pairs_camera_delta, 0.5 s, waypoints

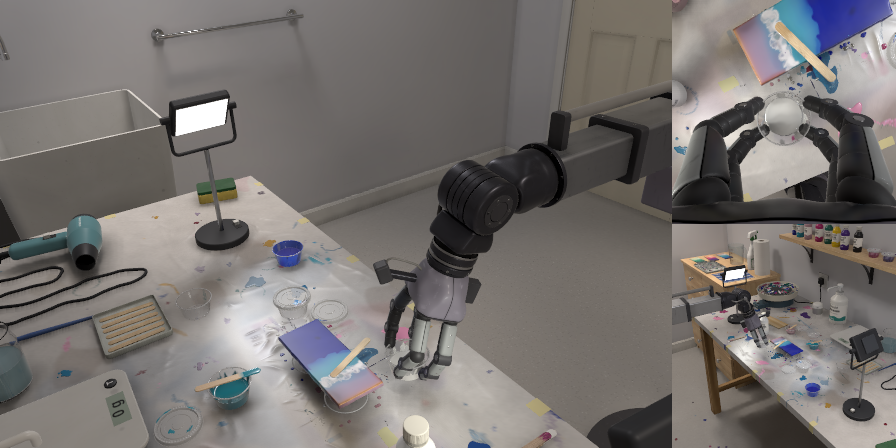R 99 181 746, -28 86 42, -13 -47 88, 42, tips 18 -29 147, 18 29 147, -18 26 146, -18 -26 146. Camera 572, -7 -88 -48

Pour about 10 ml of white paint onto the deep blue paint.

position x=-2 y=-28 z=-15 rotation rx=+0.0 ry=+0.1 rz=-0.2 grip=-15 thumb thumb_x=+0 thumb_y=+4 thumb_z=-1 index index_x=+0 index_y=-8 index_z=-2 middle middle_x=+0 middle_y=-6 middle_z=-2 ring ring_x=+0 ring_y=+6 ring_z=-1
